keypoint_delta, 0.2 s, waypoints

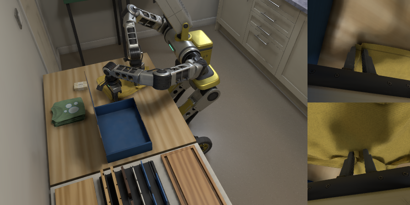R -121 1035 1181, 0 100 -1, 51 0 86, 22. L -242 1038 1054, -1 100 0, -54 0 84, 17. Base. Camera 1052, -2 71 70, 100 2 0

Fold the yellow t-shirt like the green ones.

R498502498501500505497500497 L501502498500500496496500503 B500500500
